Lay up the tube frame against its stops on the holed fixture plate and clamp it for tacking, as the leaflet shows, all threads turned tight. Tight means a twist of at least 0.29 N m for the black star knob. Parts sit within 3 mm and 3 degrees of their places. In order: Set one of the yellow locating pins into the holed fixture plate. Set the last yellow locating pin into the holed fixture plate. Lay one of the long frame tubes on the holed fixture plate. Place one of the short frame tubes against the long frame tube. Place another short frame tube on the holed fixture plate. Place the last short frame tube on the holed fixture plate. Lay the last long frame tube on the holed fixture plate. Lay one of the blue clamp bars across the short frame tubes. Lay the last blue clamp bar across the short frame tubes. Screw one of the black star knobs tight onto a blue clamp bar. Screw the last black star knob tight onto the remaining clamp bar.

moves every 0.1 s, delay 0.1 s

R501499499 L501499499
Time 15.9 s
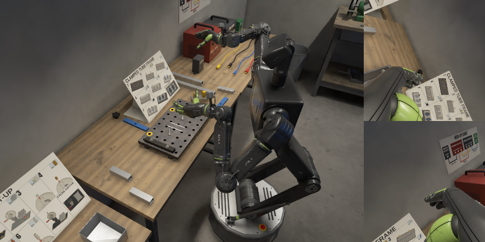C541 R519666618413548509499479598096t515488623i521606624m504606625r487607622l472604602e616660640 L501688511471504596589464528096t515512623i521394624m504394625r487393622l472396602e544740428

hold
Ri501500500r500489501l500498501
Ri502500500m501500500r500458494l502476507
Rm502500500r502436467l506446496
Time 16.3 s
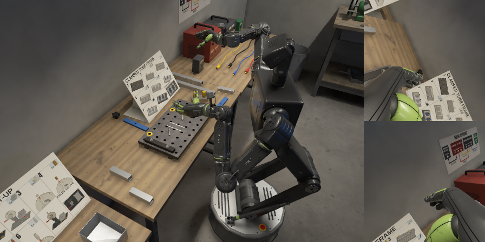C541 R520666618413548509499479598096t515488623i522605624m504606625r487600622l472603603e616660641 L501688511471504596589464528096t515512623i521394624m504394625r487393622l472396602e544740428

Rm502500500r503448447l507438468
Ri501500500r502475456l504461454
Rl502488462
hold
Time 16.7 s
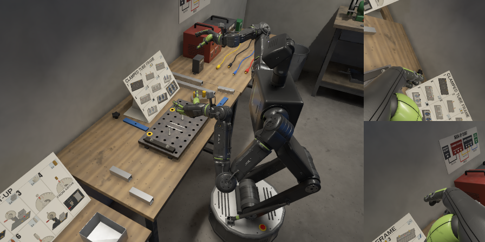C541 R520666618413548509499479598096t515488623i523605624m506606625r490539572l478538570e616660641 L501688511471504596589464528096t515512623i521394624m504394625r487393622l472396602e544740429

Rr500501495l501501494
Rr500500498l500500498
R500500500r500500498
R500503503500500498500r500500498
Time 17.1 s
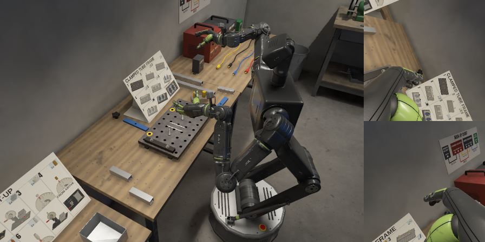C541 R520666618413548509499479598096t515488623i524605624m506606625r490539568l479539560e616660641 L501688511471504596589464528096t515512623i521394624m504394625r487393622l472396602e544740429

R501507507500499497500r500500498e502512503
R500510509499499496500r500501499
R499513509499498495500r500501499
R497517508500497494500e498524507
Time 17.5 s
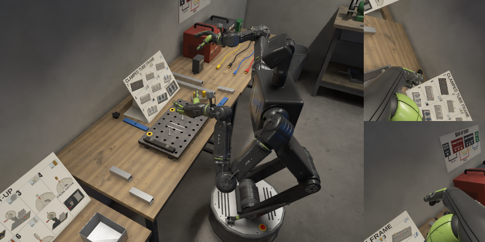C541 R519670622415552508496480598096t515488623i524605624m506606625r490540567l478539560e616665642 L501688511471504596589464528096t515512623i521394624m504394625r487393622l472396602e544740428

R495521506500495493500e497526506
R492523503500493491500e492529506
R489524497501491491500e487531506
R485526491503489491500e482531506
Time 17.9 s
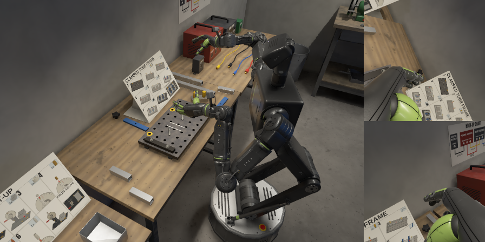C541 R517680624421562500485481597096t515488623i524605624m506606625r490540566l478539560e615677645 L501688511471504596589464528096t515512623i521394624m504394625r487393622l472396602e544740428

R482526483504486491500e477530503
R479524476506484491500e472528501 Le500500500
R477521469508482491500e467524500
R476516463510480492500e464517497
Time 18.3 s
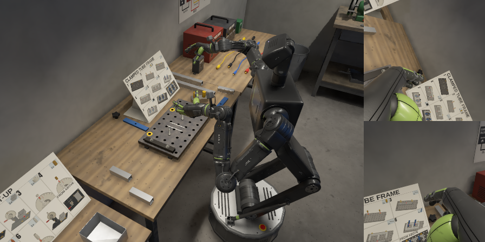C541 R509691616432572489462478590096t515488623i524605624m506606625r490540566l478539560e605690647 L501688511471504596589464528096t515512623i521394624m504394625r487393622l472396602e544740428

R476514459512479492500e464512496
R478510456514479494500e462508493
R481507454516479495500e462503491
R484505455517480496500e465498491
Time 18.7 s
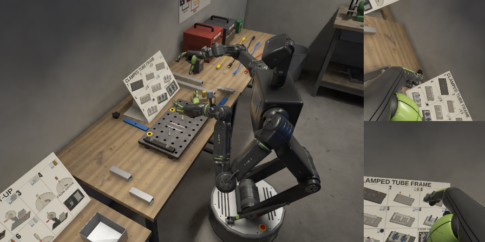C541 R499698598445582484434468568096t515488623i524605624m506606625r490540566l478539560e589696644 L501688511471504596589464528096t515512623i521394624m504394625r487393622l472396602e544740428

R487502459517481498500e469494489
R490500462517483498500e471491489
R492499466516485499500e474488488
R494499471514487500500e480489491
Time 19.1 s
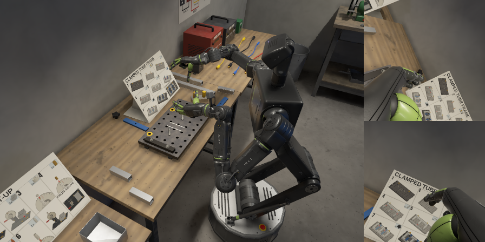C541 R493699581452587492418458538096t515488623i524605624m506606625r490540566l478539560e574693640 L501688511471504596589464528096t515512623i521394624m504394625r487393622l472396602e544740429

R496499477512490500500e483489492
R498499484510493500500e488492493
R499497489506495500500e493493496
R500499494503497500500
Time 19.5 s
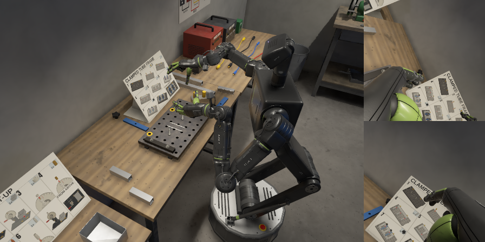C541 R491699573452588501414453518096t515488623i524605624m506606625r490540566l478539560e567689636 L501688511471504596589464528096t515512623i521394624m504394625r487393622l472396602e544740429

hold
hold
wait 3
R502498499
hold
